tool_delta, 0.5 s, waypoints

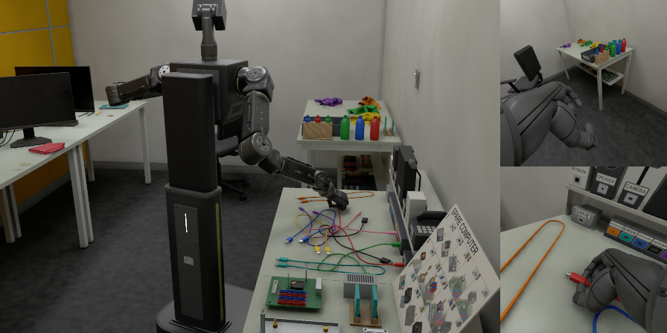R 336 815 1916, 2 91 41, 100 0 -6, 2, tips 15 27 90, 15 48 91, 6 37 60, -9 34 54, -18 33 49. L -244 550 2526, 45 87 -21, -41 0 -91, 20, tips 14 -17 91, 14 -62 91, 5 -36 62, -8 -34 55, -18 -33 50. Base. Camera 812, -1 31 95, 100 2 0

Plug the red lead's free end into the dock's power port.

R513506458498501505498t502518490i504483489m500500495r500500497l500500496 L500500500t500500500i500500500m500500500r500500500l501500499 B500500500
